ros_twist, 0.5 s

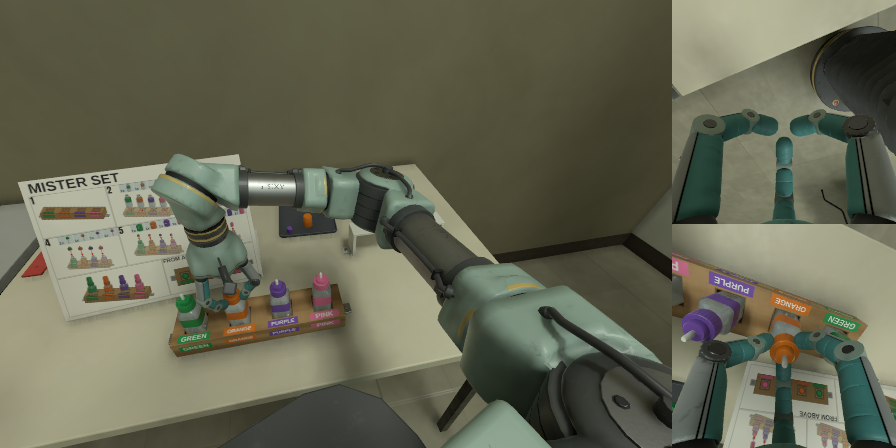R 492 -53 116, 0 -1 -100, 51 86 -1, 26, tips 0 -20 146, 19 10 146, -18 10 145. L 398 288 206, 0 0 -100, -19 -98 0, 15, tips 0 16 132, 14 -8 132, -14 -8 132. Base. Camera 99 -43 573, 66 -40 -64, -52 -86 0

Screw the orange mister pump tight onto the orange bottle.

right_twist: {linear: {x: 0.001, y: 0.001, z: 0.000}, angular: {x: 0.01, y: 0.02, z: 1.66}}
right_gripper: {position: 0.032}
right_thumb: {thumb_x: 0.000, thumb_y: -0.015, thumb_z: 0.003}
right_index: {index_x: 0.017, index_y: 0.007, index_z: 0.005}
right_middle: {middle_x: -0.016, middle_y: 0.009, middle_z: 0.005}
left_twist: {linear: {x: 0.000, y: 0.000, z: 0.000}, angular: {x: 0.00, y: 0.00, z: 0.00}}
left_gripper: {position: 0.016}
left_thumb: {thumb_x: 0.000, thumb_y: 0.000, thumb_z: 0.000}
left_index: {index_x: 0.000, index_y: 0.000, index_z: 0.000}
left_middle: {middle_x: 0.000, middle_y: 0.000, middle_z: 0.000}
cmd_vel: {linear: {x: 0.000, y: 0.000}, angular: {z: 0.000}}
